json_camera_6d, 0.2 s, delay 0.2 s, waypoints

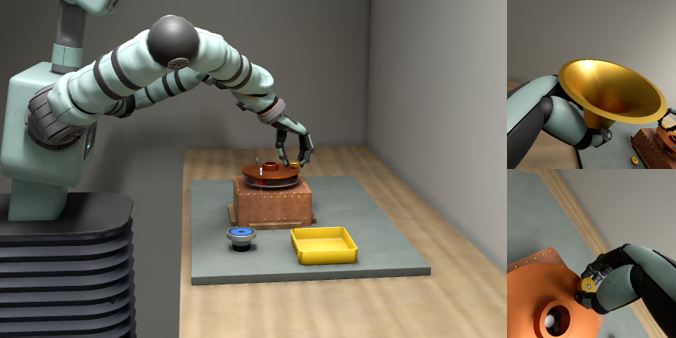R 86 -16 1600, 0 97 23, 95 -7 30, 18, tips 15 27 104, 21 56 105, 5 58 105. L -21 -211 1980, 9 53 -84, -100 3 -8, 28, tips 13 -18 104, 20 -58 105, 6 -59 105. Base. Camera 1363, -1 -97 -25
{"right": {"position": [0.086, -0.016, 1.600], "rotation": [-0.309, -0.216, 0.926, 0.951, -0.075, 0.299], "gripper": 0.018, "thumb": [0.015, 0.027, 0.104], "index": [0.021, 0.056, 0.105], "middle": [0.005, 0.058, 0.105]}, "left": {"position": [-0.021, -0.211, 1.980], "rotation": [0.015, -0.846, -0.532, -0.996, 0.034, -0.083], "gripper": 0.028, "thumb": [0.013, -0.018, 0.104], "index": [0.020, -0.058, 0.105], "middle": [0.006, -0.059, 0.105]}, "base": [0.000, 0.000, 0.000]}

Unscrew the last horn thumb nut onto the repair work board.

{"right": {"position": [0.087, -0.015, 1.597], "rotation": [-0.500, -0.206, 0.841, 0.866, -0.135, 0.481], "gripper": 0.003, "thumb": [0.010, 0.042, 0.098], "index": [0.019, 0.048, 0.102], "middle": [0.005, 0.049, 0.102]}, "left": {"position": [-0.020, -0.211, 1.980], "rotation": [0.017, -0.845, -0.534, -0.996, 0.033, -0.083], "gripper": 0.013, "thumb": [0.015, -0.032, 0.101], "index": [0.020, -0.051, 0.104], "middle": [0.006, -0.054, 0.104]}, "base": [0.000, 0.000, 0.000]}
